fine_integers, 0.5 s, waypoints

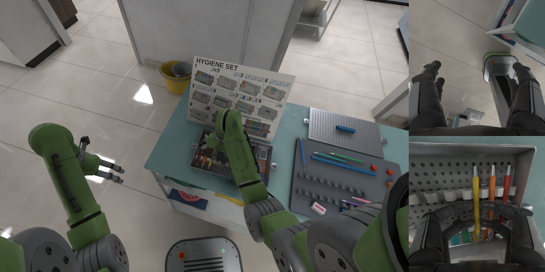R 493 -84 877, 6 17 -98, 38 91 17, 10, tips 18 -13 131, 18 13 131, -18 13 130, -18 -13 131. L 381 335 987, 0 0 -100, 0 -100 0, 126, tips 18 74 147, 18 -74 147, -18 -74 147, -18 74 147. Base. Head -6 57. Camera 102 -6 1639, 54 -5 -84, -10 -100 0
49257,-8373,87730,6078,30470,2722,989,1845,-1327,13117,1842,1263,13054,-1842,1258,13013,-1842,-1295,13127,38140,33507,98730,-31412,12,18,12610,1842,7401,14657,1842,-7408,14653,-1842,-7408,14653,-1842,7408,14653,0,0,0,-986,9998

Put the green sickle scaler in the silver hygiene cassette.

49292,-8392,88732,6080,30471,2720,1272,1845,-1356,13109,1842,1455,13049,-1842,1317,13016,-1842,-1409,13026,38156,33516,98724,-31410,11,13,12610,1842,7402,14657,1842,-7410,14652,-1842,-7410,14652,-1842,7410,14652,4,3,2,-984,9998
